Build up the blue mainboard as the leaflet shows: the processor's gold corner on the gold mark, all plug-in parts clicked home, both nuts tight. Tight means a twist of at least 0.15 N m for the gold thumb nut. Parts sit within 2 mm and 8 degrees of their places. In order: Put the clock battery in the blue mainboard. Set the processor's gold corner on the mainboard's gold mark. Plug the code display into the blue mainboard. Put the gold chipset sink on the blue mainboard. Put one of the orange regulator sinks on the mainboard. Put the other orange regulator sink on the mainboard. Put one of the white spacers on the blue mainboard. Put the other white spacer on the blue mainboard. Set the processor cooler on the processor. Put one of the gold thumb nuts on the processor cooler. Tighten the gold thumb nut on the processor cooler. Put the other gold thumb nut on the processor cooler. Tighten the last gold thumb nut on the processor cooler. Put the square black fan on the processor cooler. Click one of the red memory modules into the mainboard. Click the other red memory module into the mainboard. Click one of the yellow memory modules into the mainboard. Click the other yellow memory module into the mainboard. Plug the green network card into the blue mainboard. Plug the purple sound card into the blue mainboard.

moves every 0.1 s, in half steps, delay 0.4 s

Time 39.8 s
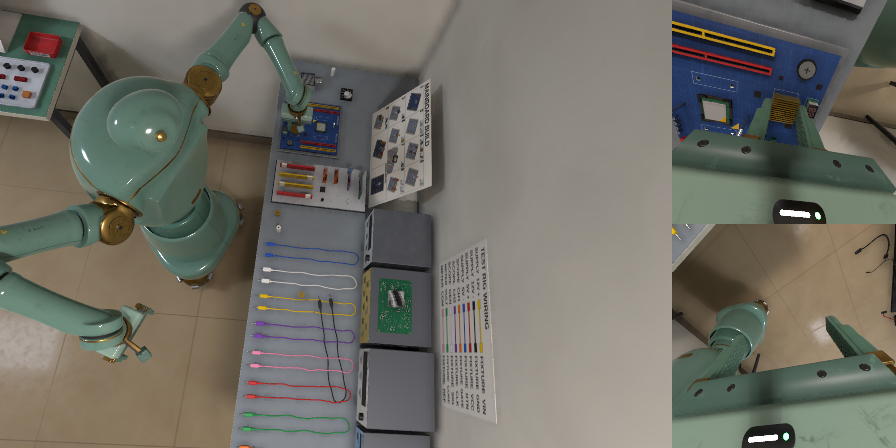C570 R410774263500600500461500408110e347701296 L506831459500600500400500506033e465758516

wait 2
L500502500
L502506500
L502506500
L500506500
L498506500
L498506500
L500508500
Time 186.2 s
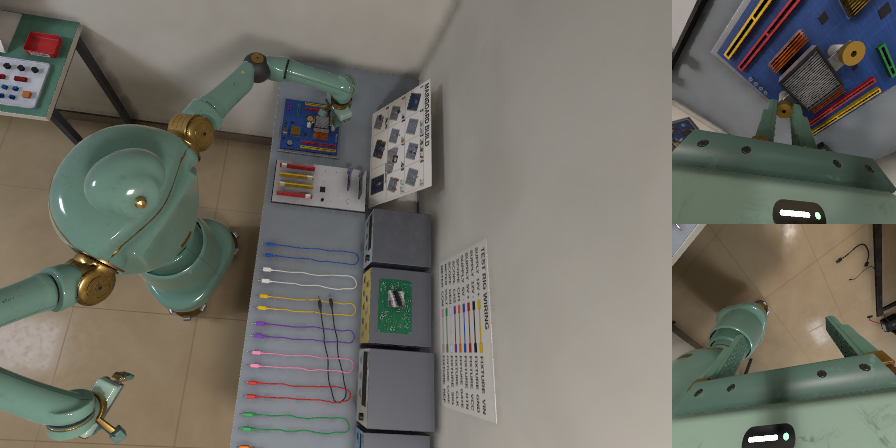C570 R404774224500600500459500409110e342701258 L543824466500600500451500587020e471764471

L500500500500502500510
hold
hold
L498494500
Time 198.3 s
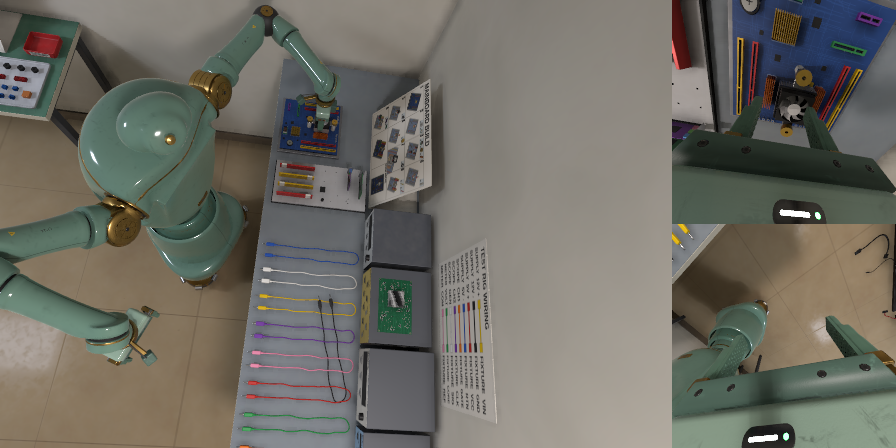C570 R413774262500600500459500409110e351701295 L528817461501600500505500600058e476755511

L451500396500496500500
L456510406500496502485
L464526423
L475534448
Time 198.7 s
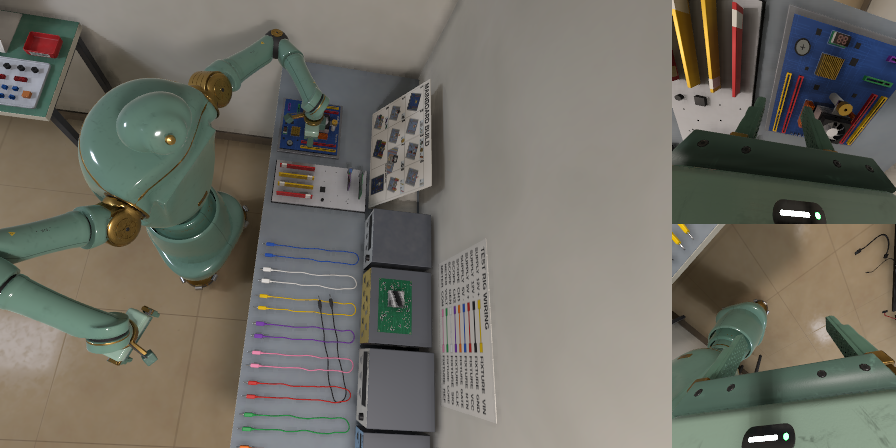C570 R413774262500600500459500409110e351701295 L519816439501600500504500600037e485772505

L487532475
L495526494
L498520500
L500512500
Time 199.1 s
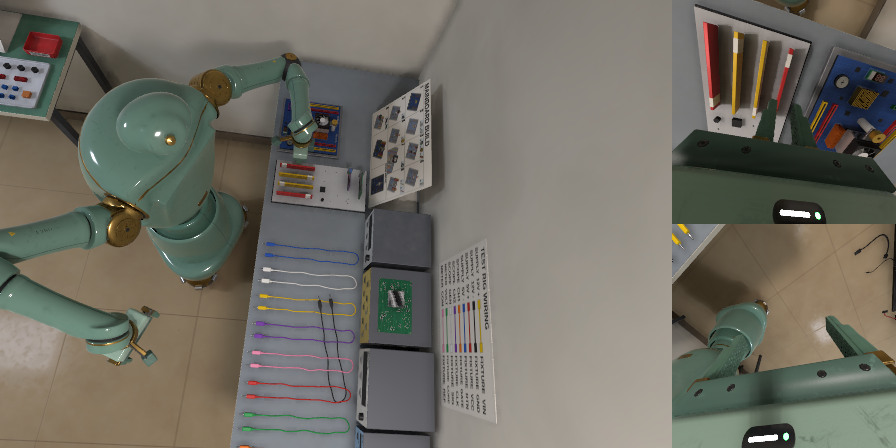C570 R413774261500600500459500409110e351701295 L510820421500600501503499600020e496782490

hold
hold
hold
hold
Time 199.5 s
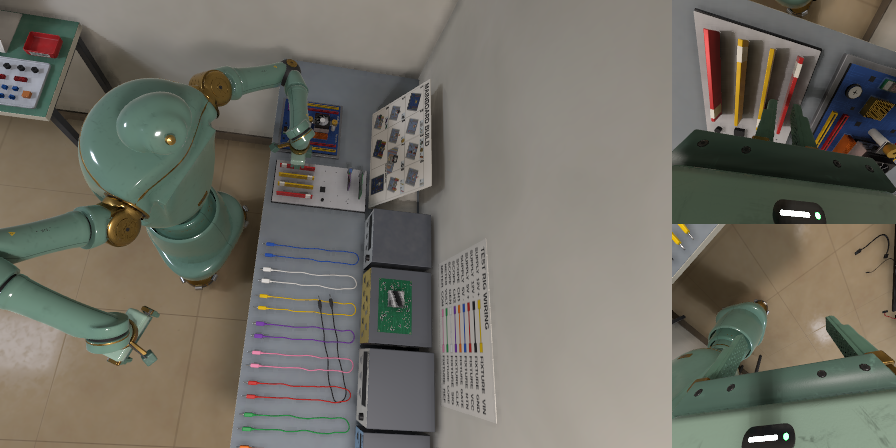C570 R413774262500600500459500409110e351701295 L509826419500600501502499600020e496787488

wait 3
L500504504
L501510506498502500500
L501520508498504500500
L501528506498506500500
L502532504498504500500e480528502
L500530500
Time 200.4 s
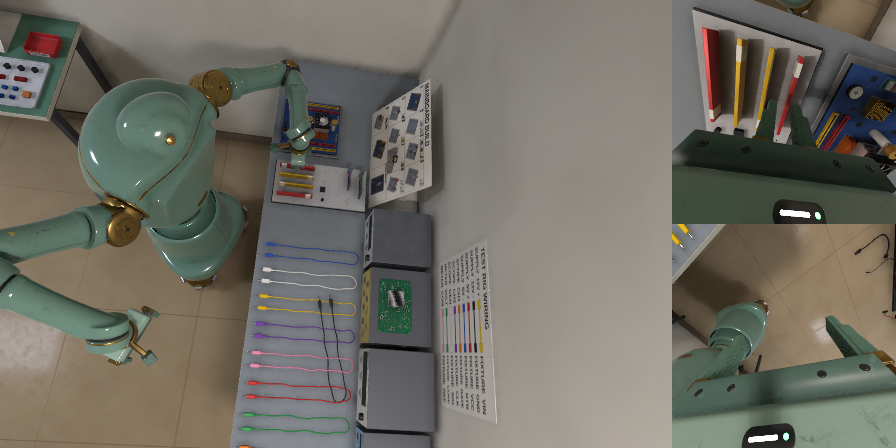C570 R413774262500600500459500409110e351701295 L509826419500600500502500600020e496787488

L500522500
L500512500
L500504500
hold
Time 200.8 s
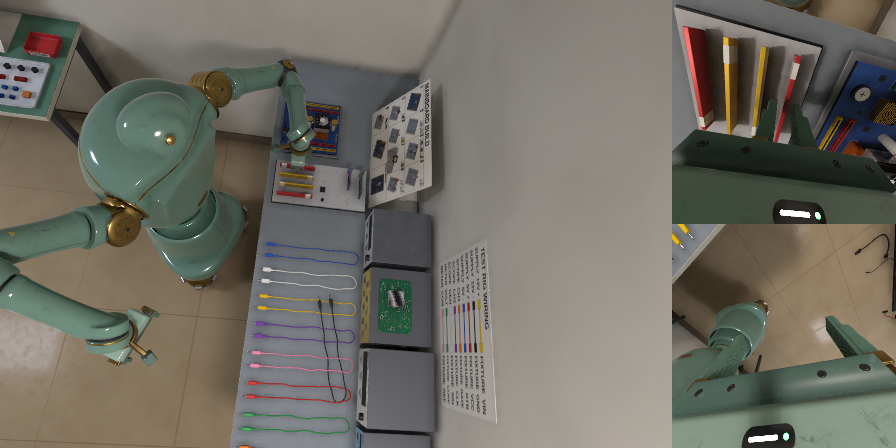C570 R413774262501600500459500409110e351701295 L510832420500600499506501600020e492791490

hold
L498500500500500500480
hold
hold
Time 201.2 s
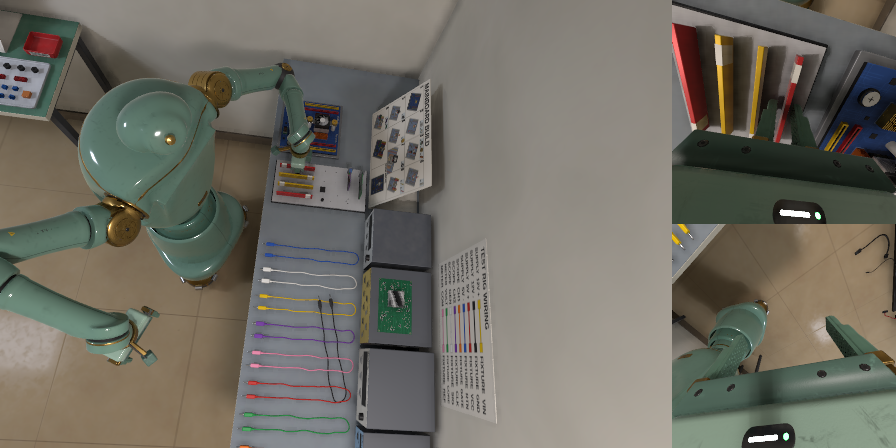C570 R413774262500600500459500409110e351701295 L510835420500600499506501600020e491794489

hold
hold
hold
hold
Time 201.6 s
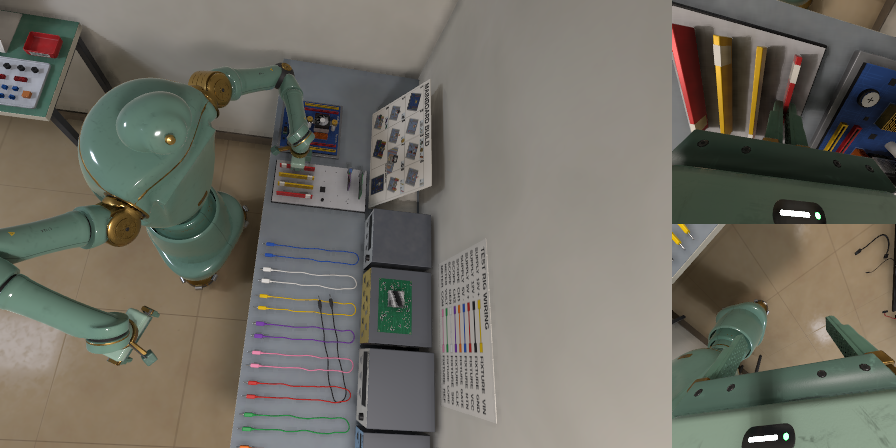C570 R413774262500600500459500409110e351701295 L510835421500600499505501600005e491794489

hold
L500492498
L500486498
L500476500
L503466506
L519460528
L538458554
L552468575502502500500
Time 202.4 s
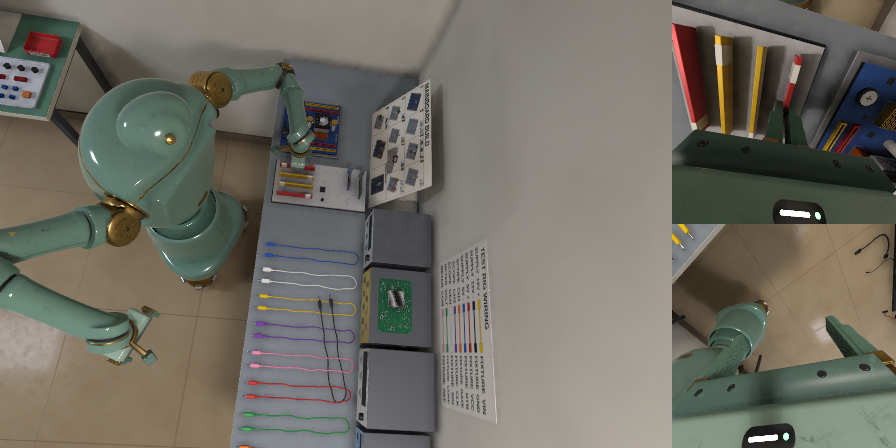C570 R413774262500600500459500409110e351701295 L510834421500600499506501600005e491793489

L559480586
L559486584e470468539
L554490579502500498500e473476531
L538508554
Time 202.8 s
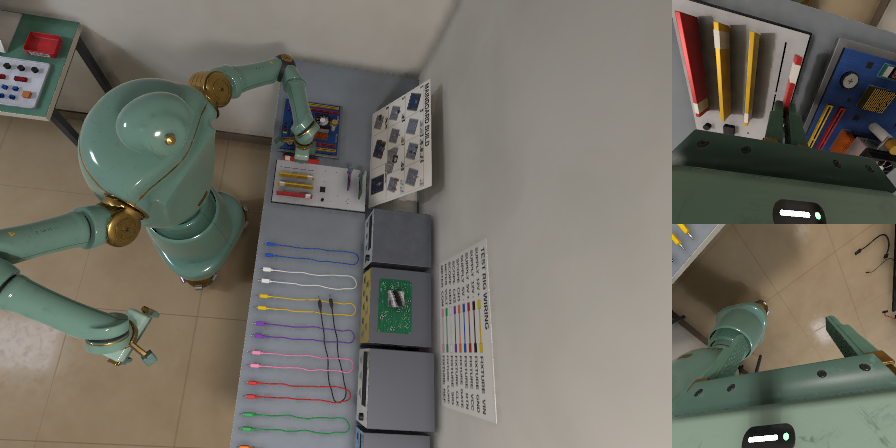C570 R413774261500600500459500409110e351701295 L514826426500600498506502600005e491786494

L519522530
L507522511
L500516502
hold
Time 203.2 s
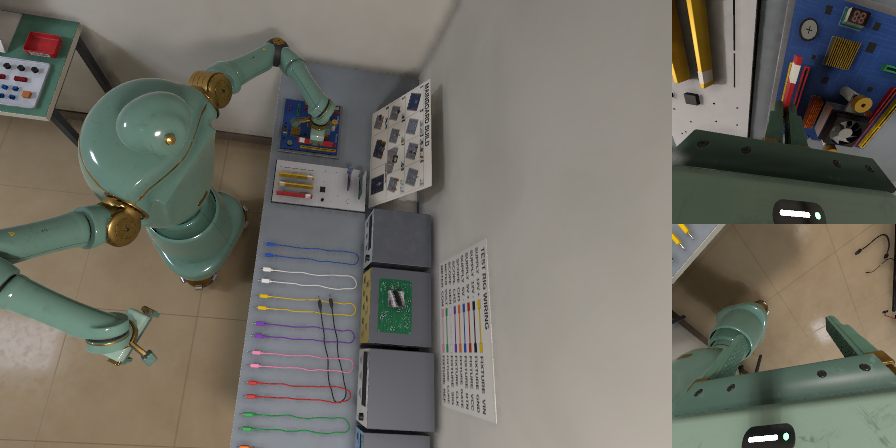C570 R413774262501600500459500409110e351701295 L526823444500600499507501600005e485778503

hold
L500498500
hold
hold
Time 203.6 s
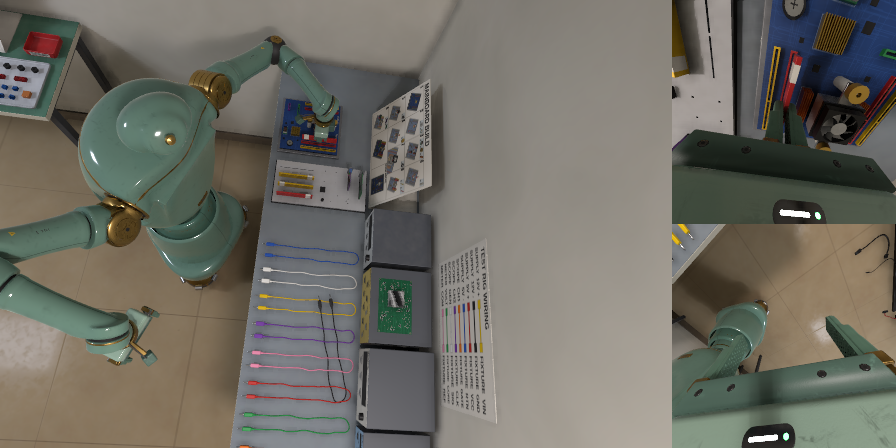C570 R413774262501600500459500409110e351701295 L529827448500600500507500600005e483779504

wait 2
L500502500
L500506500500498502500
L500508500
L502506500
L500506500500498500500
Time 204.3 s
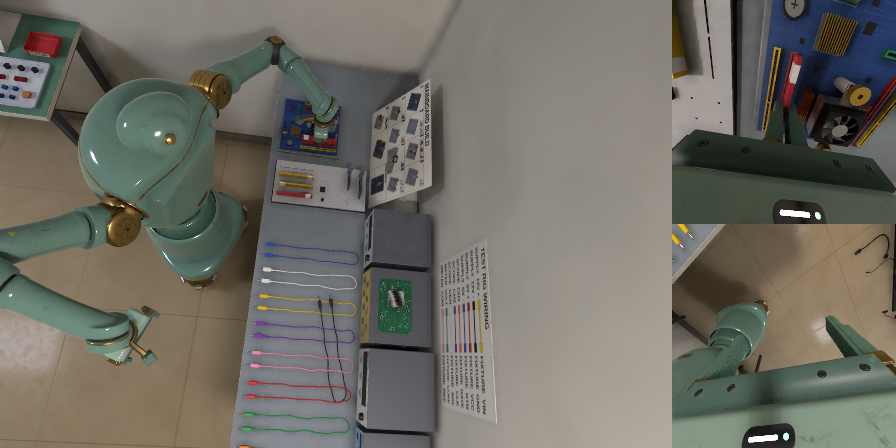C570 R413774262500600500459500409110e351701295 L529827448500600500507500600005e483779504

L500506500
L498508498
L498508498
L500508500
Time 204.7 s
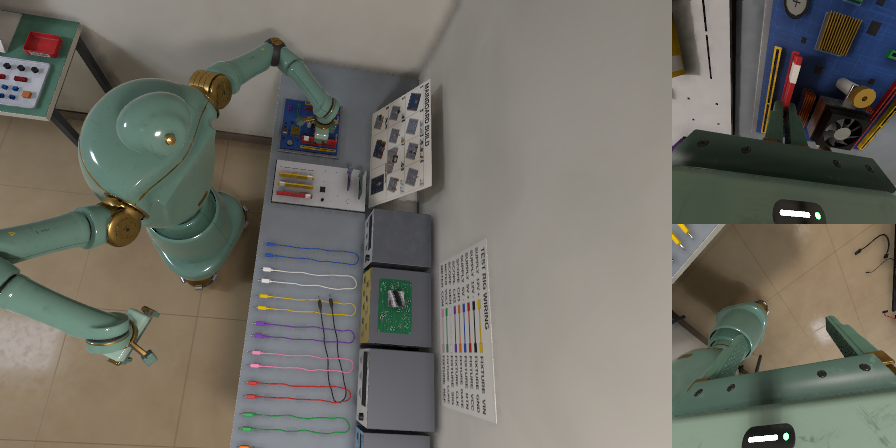C570 R413774262500600500459500409110e351701295 L529829448499600500506500600005e483780503

L500510500
L500514500
L500516500
hold
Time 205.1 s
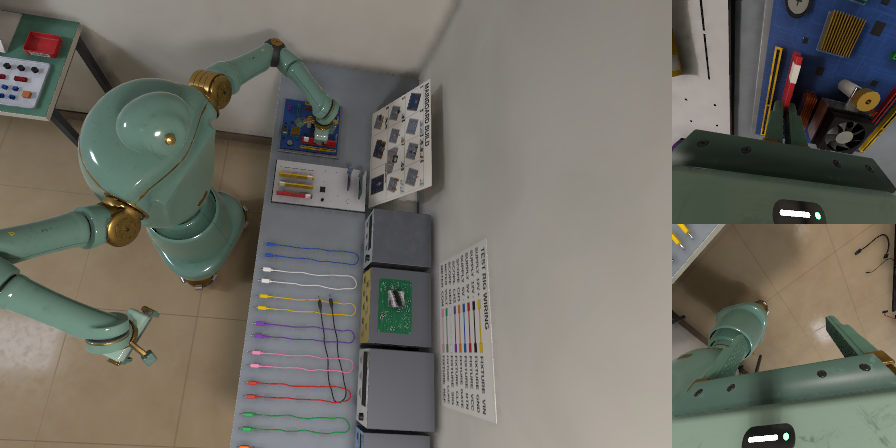C570 R413774262501600500459500409110e351701295 L529830448500600500505500600005e483781503

hold
hold
L500516500
hold
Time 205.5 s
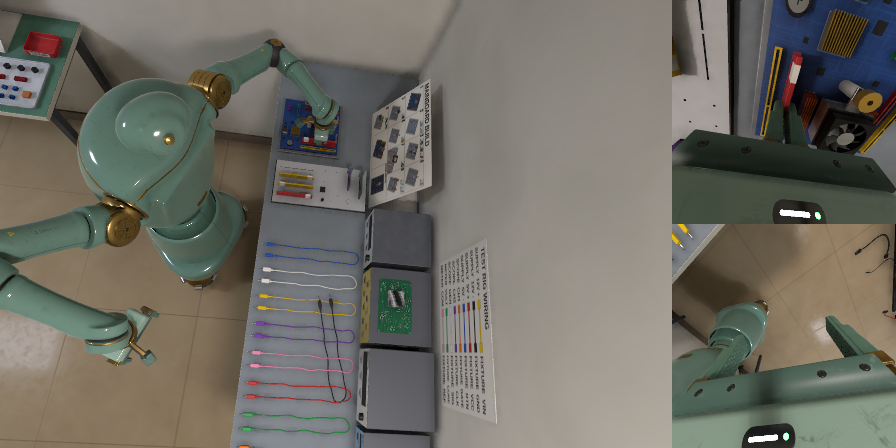C570 R413774262501600500459500409110e351701295 L529831448500600500505500600005e483781503

hold
hold
L500508500
L498502500500500502514
L498502500500500502506
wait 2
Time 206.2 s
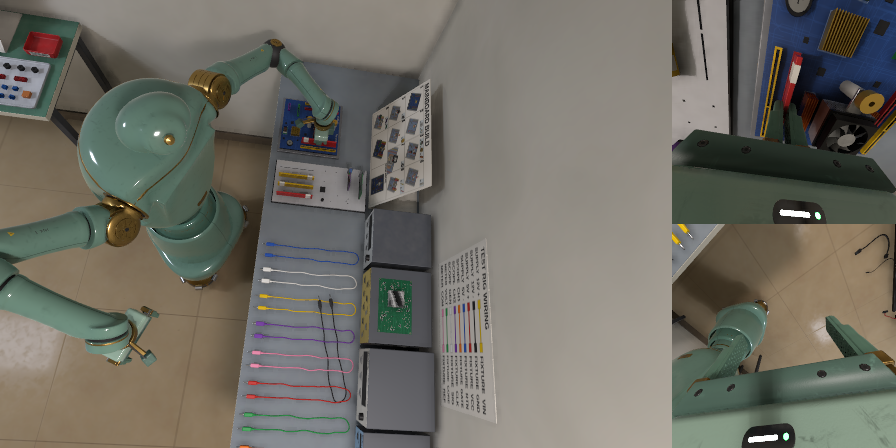C570 R413774262501600500459500409110e351701295 L529831448500600500505500600005e483782503

hold
hold
L500498500
L500482500
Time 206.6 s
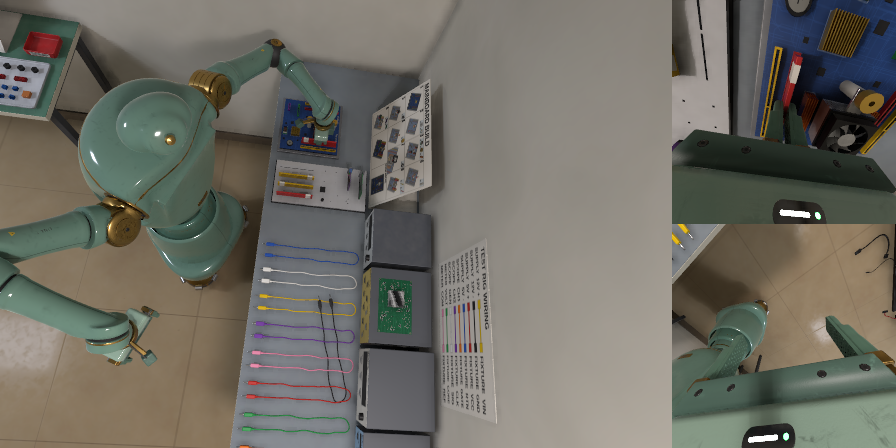C570 R413774262501600500459500409110e351701295 L529831448500600500505500600005e483781503

L498466498
L495440488
L489424473
L478442440
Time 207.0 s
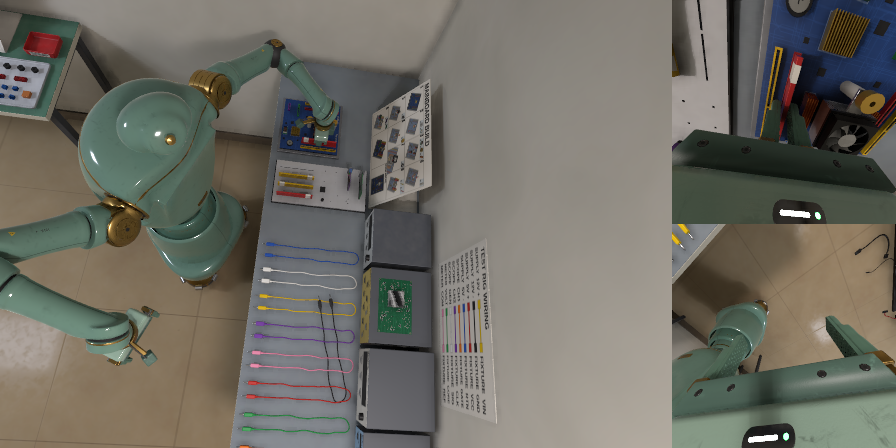C570 R413774262500600500459500409110e351701295 L529831448499600500505500600011e483782503

L465472411500500500504
L461490395
L459498394
L459500392
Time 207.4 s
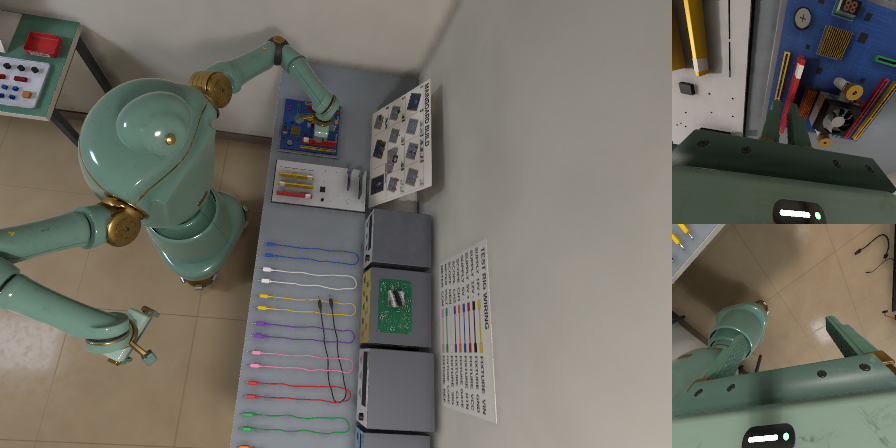C570 R413774262500600500459500409110e351701295 L528818443500600500505500600011e486777502

L459498394500500500503
L459498394e549514405
L459502398
L465520411498500500500
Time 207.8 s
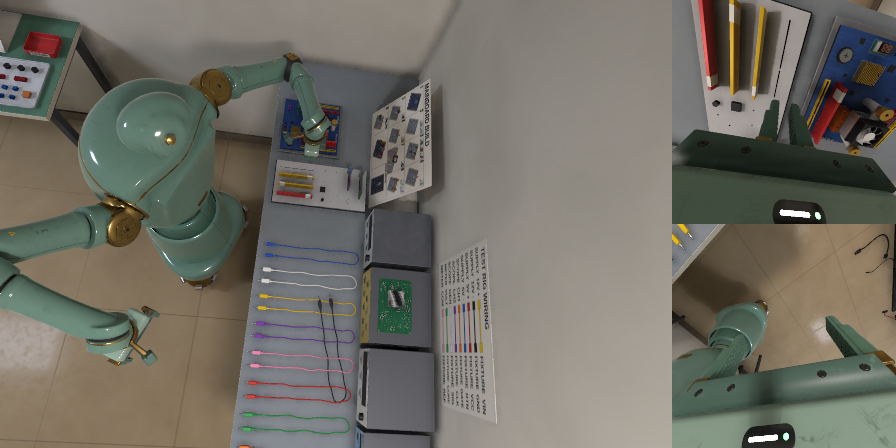C570 R413774262500600500459500409110e351701295 L519816421500600501505499600015e498781489

L475536434
L486540465
L495534488498500500505
L498524498
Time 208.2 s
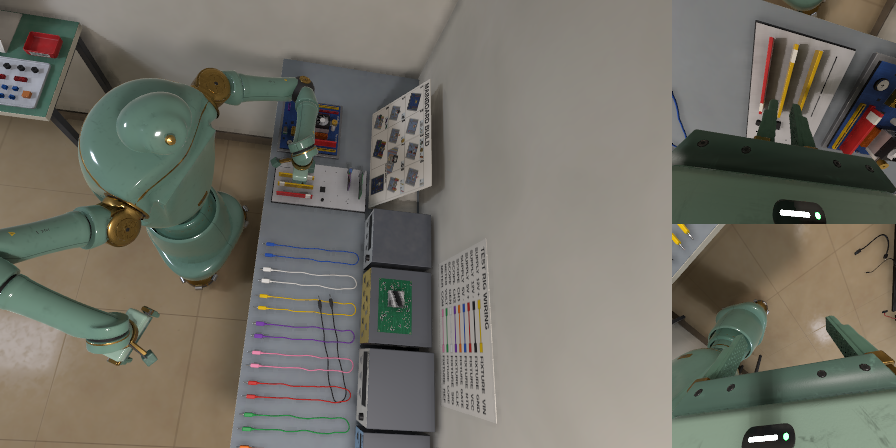C570 R413774261500600500459500409110e351701295 L511817398500600501505499600018e508783469

L500516500
L500508500500500498497
hold
hold
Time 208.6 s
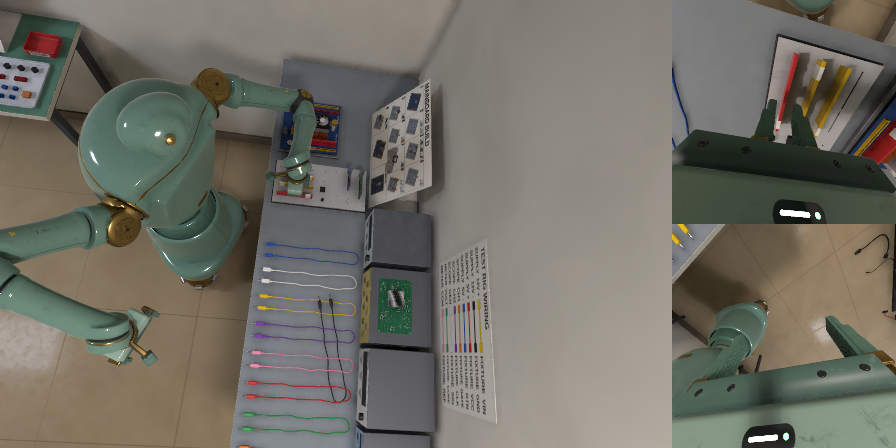C570 R413774262500600500459500409110e351701295 L508825392500600501505499600023e508789461

hold
hold
hold
hold
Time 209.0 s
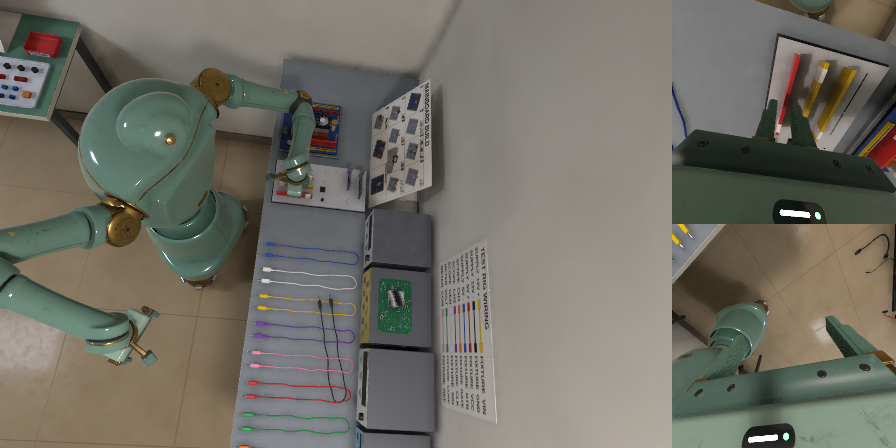C570 R413774262500600500459500409110e351701295 L508827391501600501505499600020e508791461

L500504502
L500510502
L500518502
L498526502e484530502
L498528502
L500526502
L500518500
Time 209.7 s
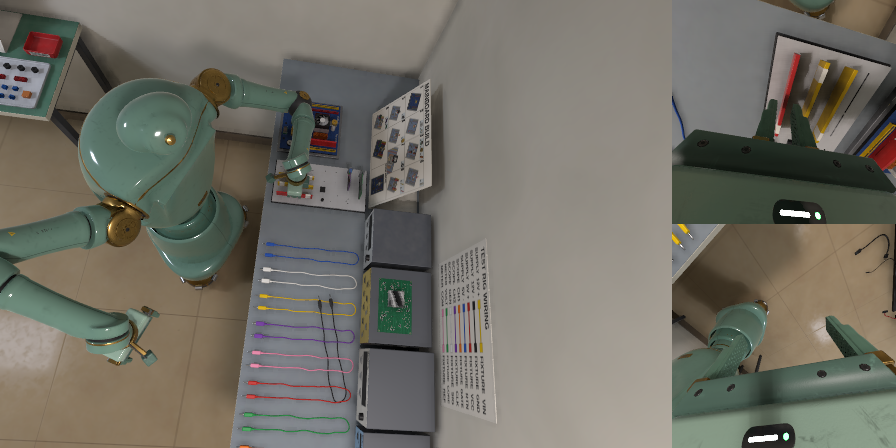C570 R413774262500600500459500409110e351701295 L508828392501600501505499600020e507792461

L500510500
L500504500
hold
hold
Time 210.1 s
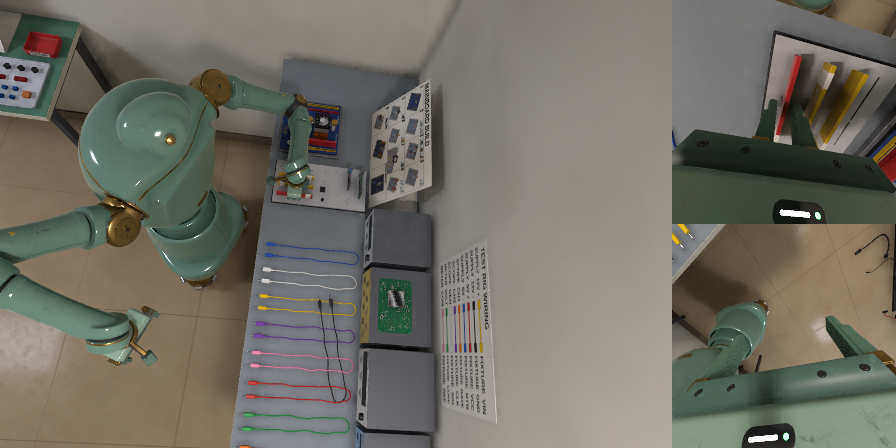C570 R413774262500600500459500409110e351701295 L508834392500600501505499600020e504798461

L498500500500500500480
hold
hold
L500498500
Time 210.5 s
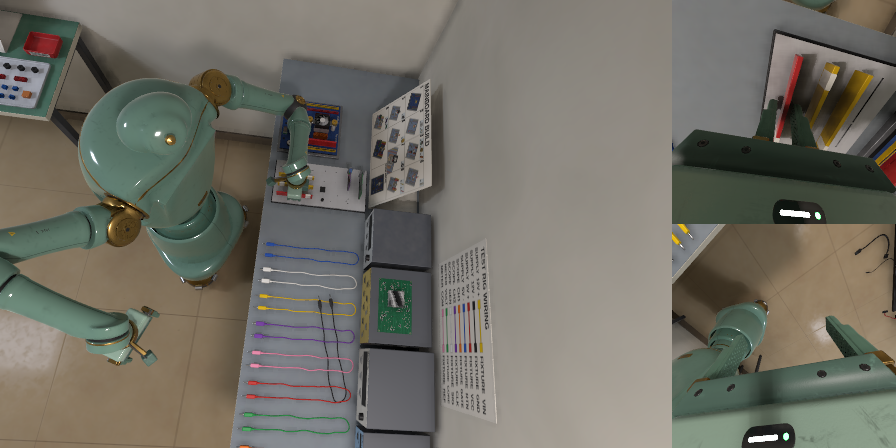C570 R413774262500600500459500409110e351701295 L508835392500600501505499600020e503799461

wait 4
L500494500
L500486500
L498476502500496500500
L498464504500490500500
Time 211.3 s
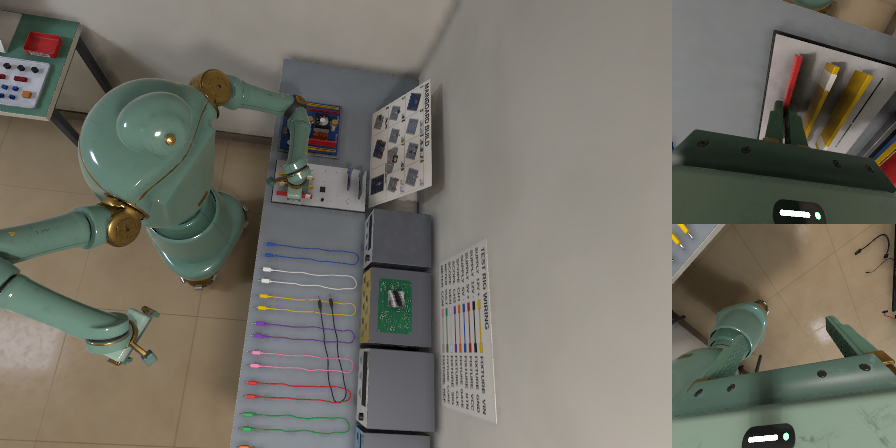C570 R413774262500600500459500409110e351701295 L508835392500600501505499600005e503799461

L504440516500470500500
L507420533500448500500
L514428563500430502500e508424563
L519452587500422502500
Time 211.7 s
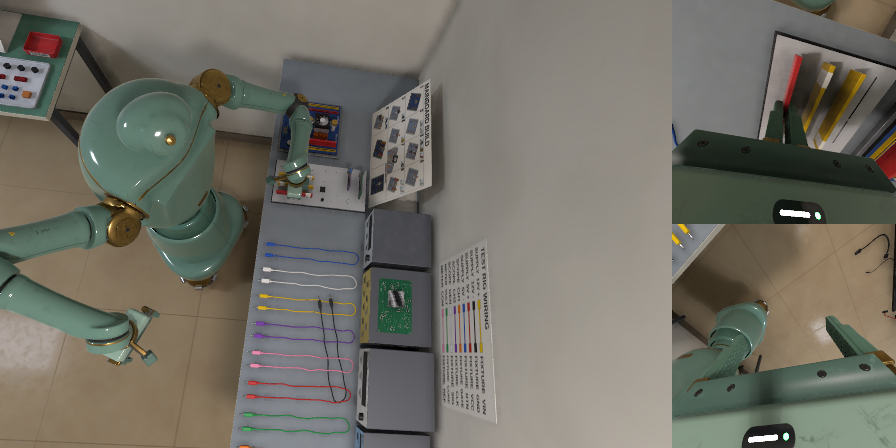C570 R413774262500600500459500409110e351701295 L508831392501600501503499600005e505797461

L522476598500416502500
L522492598500414502500
L524498596500412500500
L521498592500414500500
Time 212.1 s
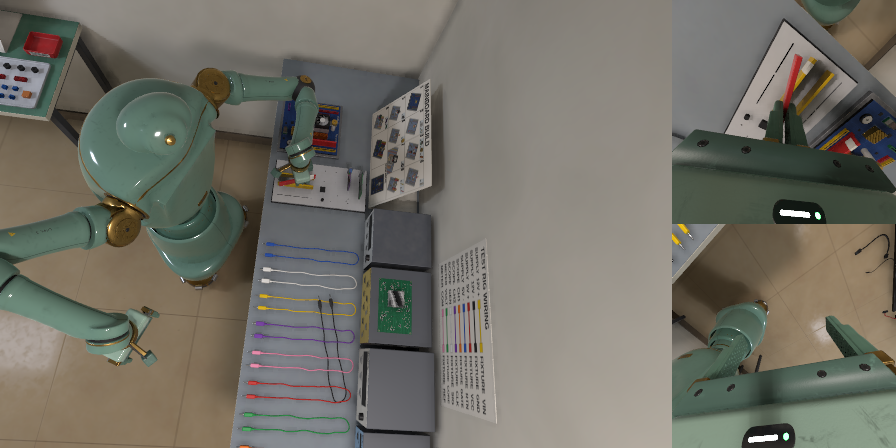C570 R413774261501600500459500409110e351701295 L511817402501600500462500593005e509782469

L521498590500414500500
L521500588500414500500
L521500586500414500500
L521498588500414500500
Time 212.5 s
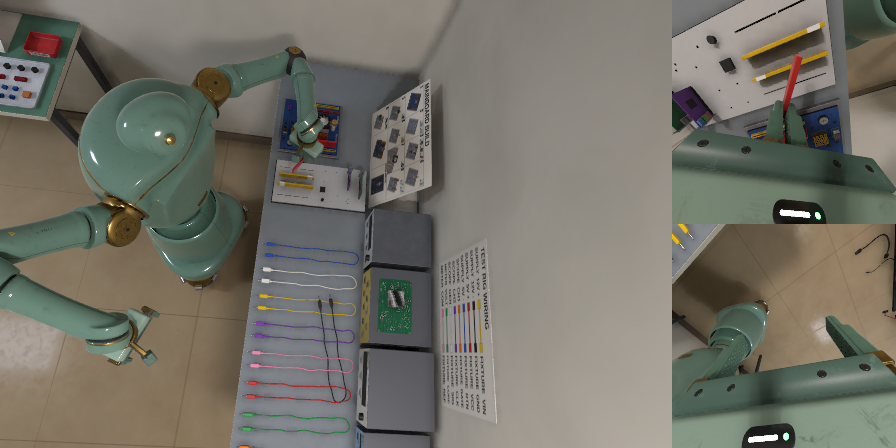C570 R413774262501600500459500409110e351701295 L516815422500600500414500552005e500773489

L521498588500414500500
L521500588500414500500
L523500592500414500500
L524500596500416500500
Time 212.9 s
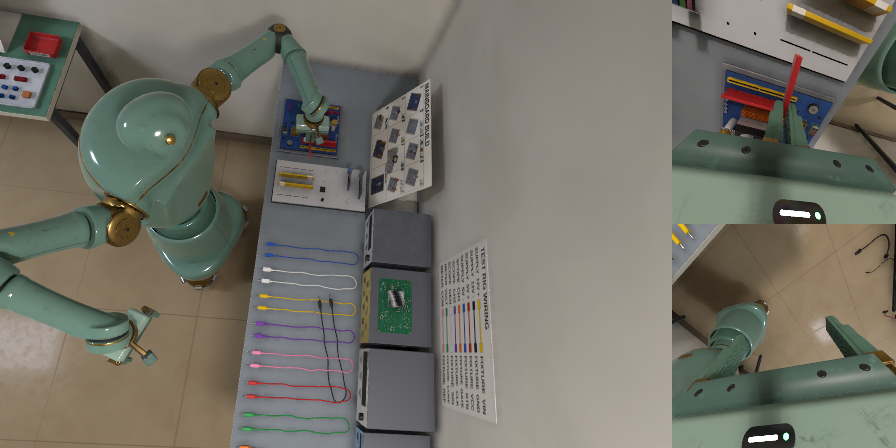C570 R413774262501600500459500409110e351701295 L520815442500600500401500489005e487765504

L524500602502416500500
L524504602502418500500
L521522590500426500500
L517542573500438500500
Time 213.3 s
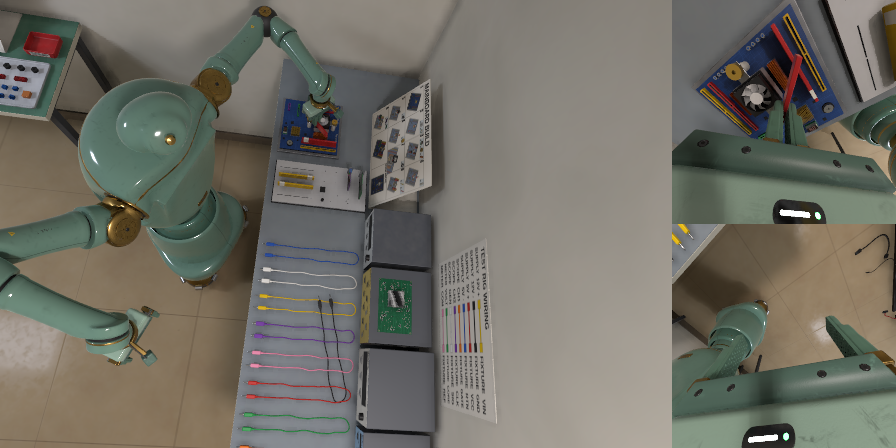C570 R413774262501600500459500409110e351701295 L525815461500600499428500431005e475757512

L510548543502458500500
L504542518502476498500
L500530504500490498500
L498516500
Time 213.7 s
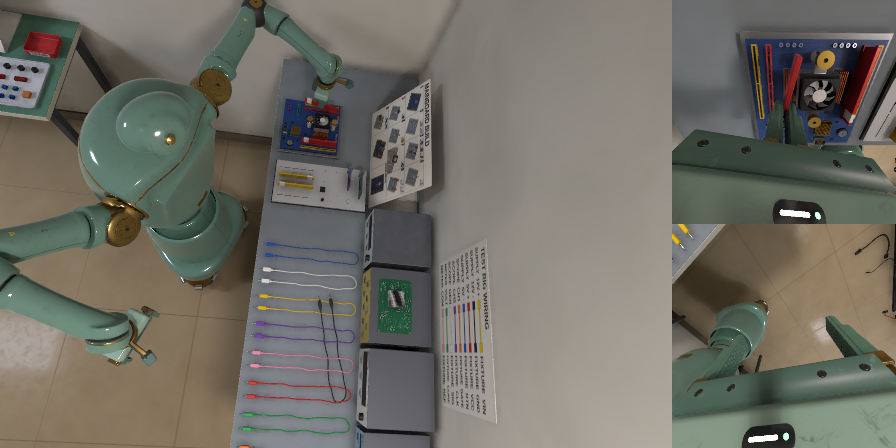C570 R413774262501600500459500409110e351701295 L530818482500600499478499402005e467751515

L498506498
hold
hold
hold
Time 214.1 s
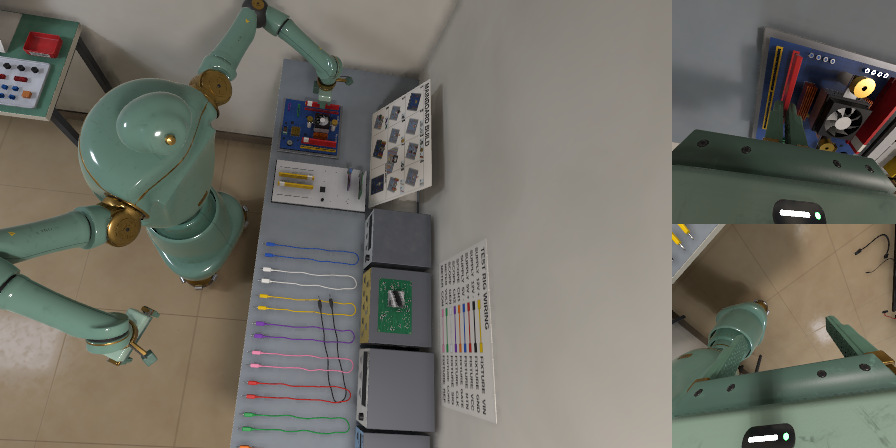C570 R413774262501600500459500409110e351701295 L531827486501600500495500400005e468751515

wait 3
L502502500
L502506500502500500500
L500508502
L500506502
L500506500
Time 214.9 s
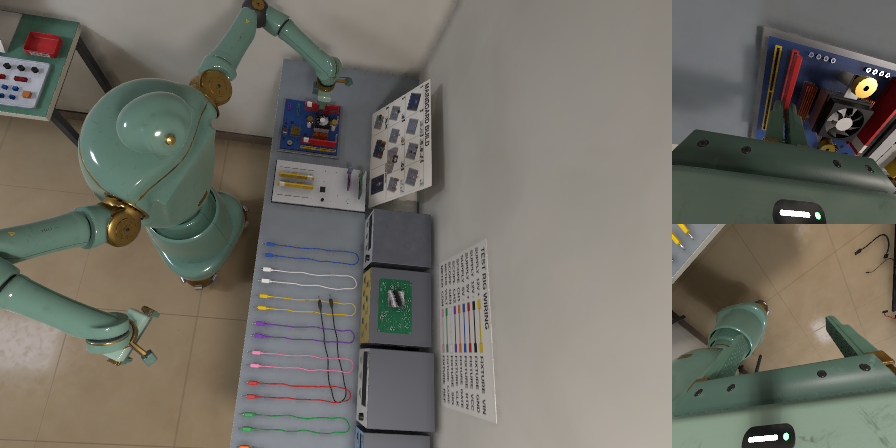C570 R413774262500600500459500409110e351701295 L531827486501600500494500400005e468751515

L500508500
L500508500
L498508500
L498510500
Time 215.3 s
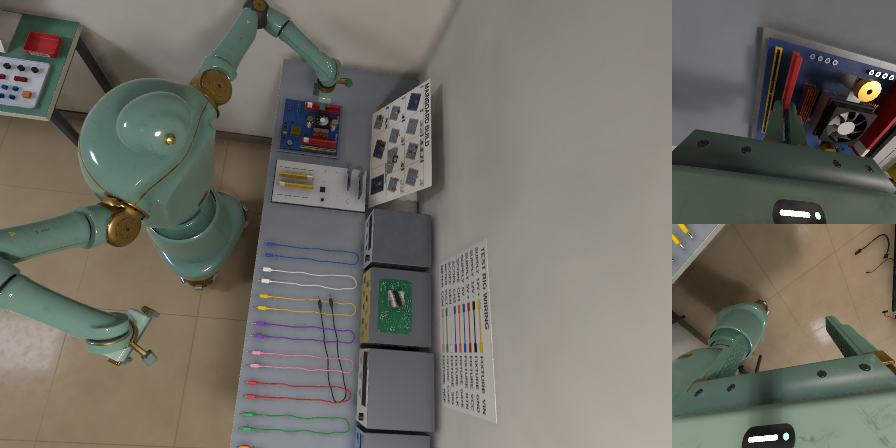C570 R413774262500600500459500409110e351701295 L532829486501600501494501400005e468752515

L498512500
L498516500
L498518500
L500518500
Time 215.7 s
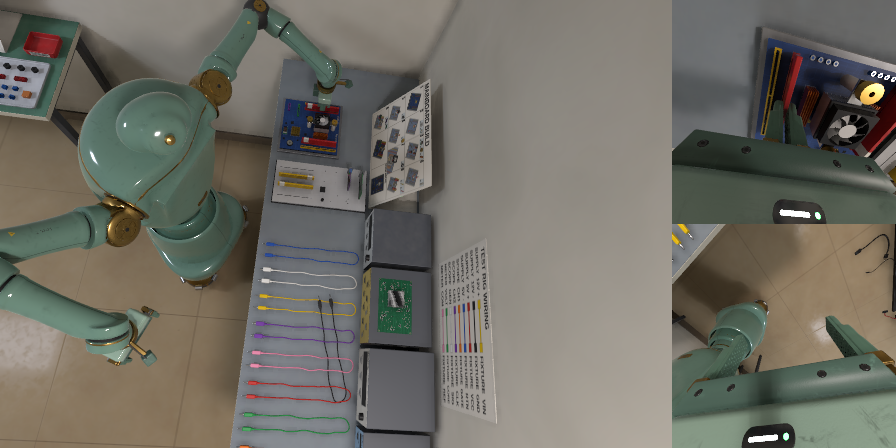C570 R413774262501600500459500409110e351701295 L532830486501600501494501400005e469752515

hold
hold
hold
L500508500
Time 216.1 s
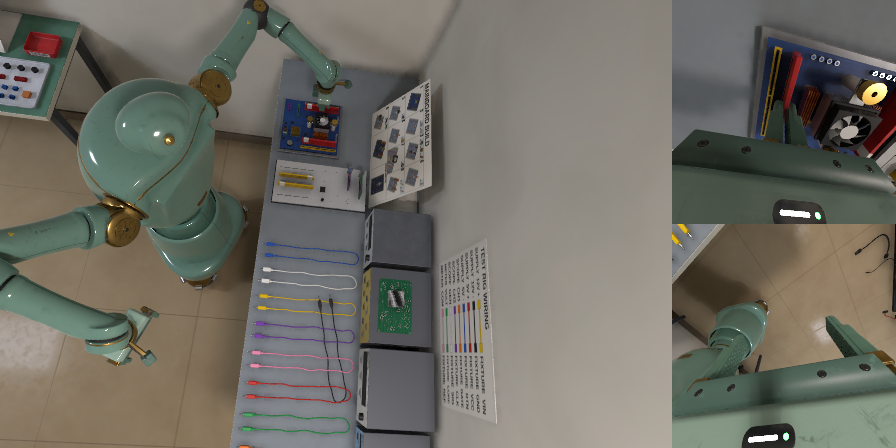C570 R413774261501600500459500409110e351701295 L531831486501600501494501400005e469752515

L500504500500500500515
L500502500500500500506
hold
hold
L498496500
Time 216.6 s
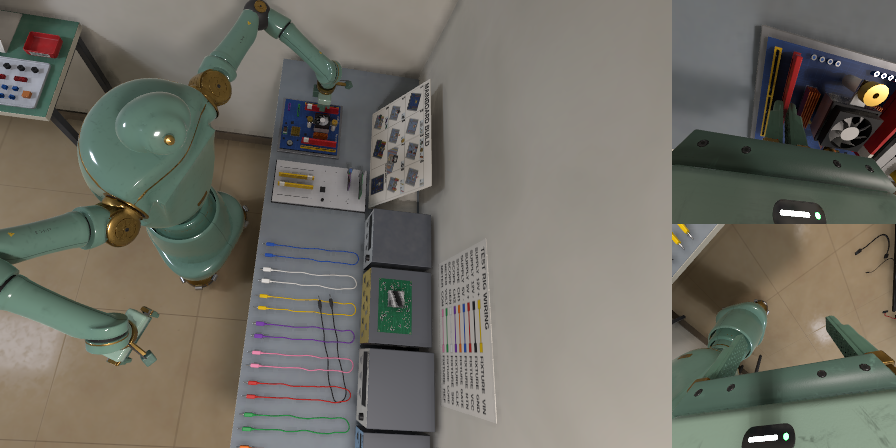C570 R413774261501600500459500409110e351701295 L532831486500600501494501400005e469753515

L500486502
L500468500
L497442490
L492426477
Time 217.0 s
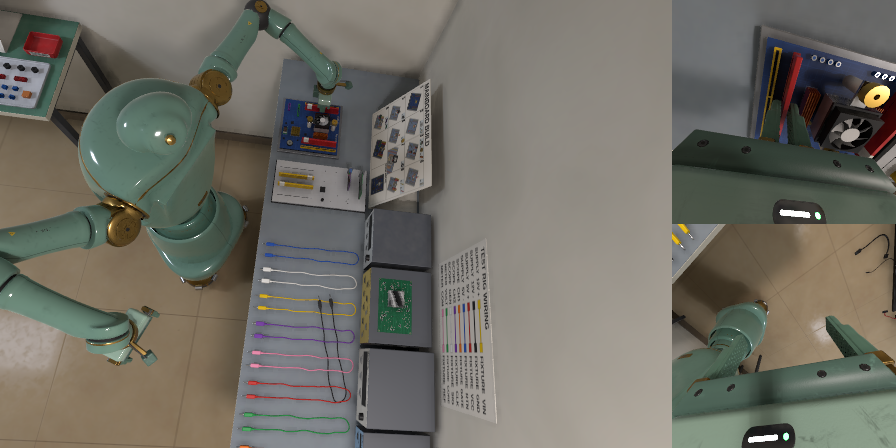C570 R413774262501600500459500409110e351701295 L532831486500600501494501400011e469753515

L483438447
L475464416500500500504
L472484398
L469496397
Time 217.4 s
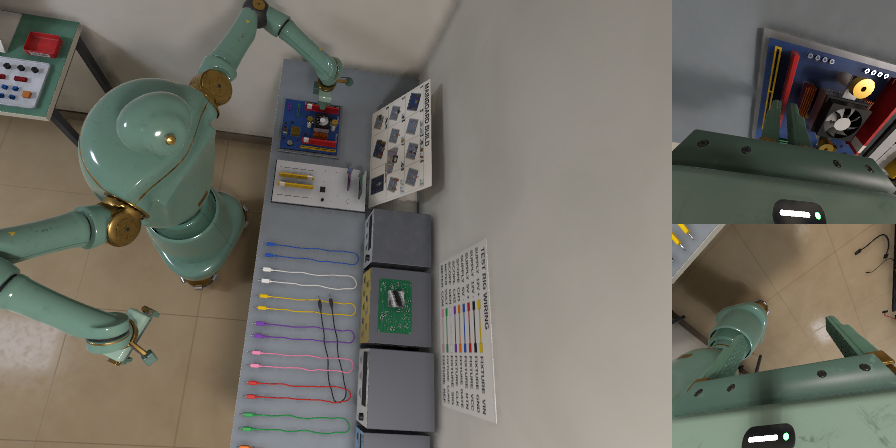C570 R413774262500600500459500409110e351701295 L531824485501600501494501400011e468751515

L467500397
L467500395498500502500
L469500397e562552461
L469500395500500502503
